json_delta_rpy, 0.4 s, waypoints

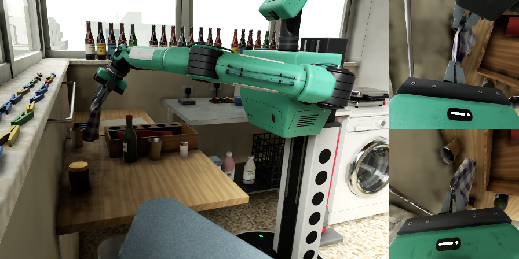R 712 -352 210, 57 34 -75, -82 22 -52, 9. L 714 -261 214, 51 -17 -84, -85 4 -52, 3. Camera 828 925 450, -38 -88 -28, -92 39 3

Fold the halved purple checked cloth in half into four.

{"right": {"position": {"x": -35.4, "y": 1.4, "z": -17.8}, "rotation": {"roll": -0.2, "pitch": 1.5, "yaw": 0.0}, "grip": 0.01}, "left": {"position": {"x": -35.0, "y": 1.6, "z": -18.2}, "rotation": {"roll": -0.1, "pitch": 1.5, "yaw": 0.0}, "grip": 0.00}}
